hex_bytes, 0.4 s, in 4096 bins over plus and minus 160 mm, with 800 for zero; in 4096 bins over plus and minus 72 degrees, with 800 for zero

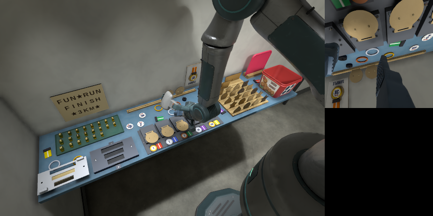R 77 648 567, -34 74 58, -92 -38 -6, 72. Base. Camera 733, 0 73 68, 100 0 0

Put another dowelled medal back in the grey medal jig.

5928228EE80878DCA0338800800800
